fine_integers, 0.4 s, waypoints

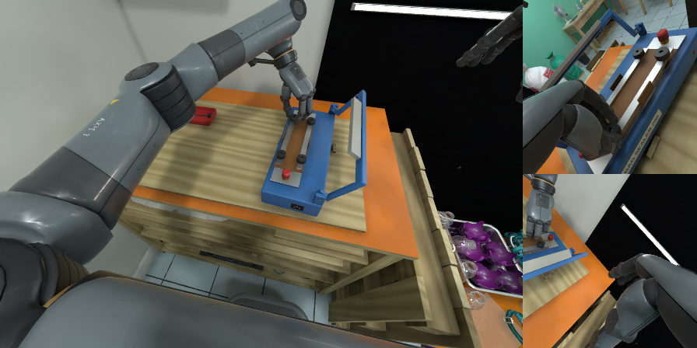R 522 -304 320, 0 0 -100, 97 26 0, 96, tips 17 -13 122, 29 106 123, 6 107 125, -18 107 121. L 637 16 111, 1 -1 -100, 53 85 0, 15, tips 18 -31 123, 25 -63 125, 6 -62 124, -14 -43 56. Base. Camera 123 13 482, 59 12 -80, 19 -98 0
52211,-30410,32003,19135,24912,-66,9600,1689,-1277,12192,2906,10601,12348,560,10705,12460,-1798,10686,12106,63677,1645,11072,8667,30101,-46,1484,1774,-3129,12322,2498,-6329,12468,560,-6197,12439,-1360,-4324,5626,0,0,0

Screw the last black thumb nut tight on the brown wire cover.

52225,-30308,32025,19230,24828,-96,9600,1682,-1267,12194,2905,10594,12350,560,10697,12462,-1797,10677,12109,63741,1661,11089,8621,30147,14,46,1730,-3688,12167,2498,-5979,12368,560,-5924,12347,-1349,-4329,5615,6,0,-5
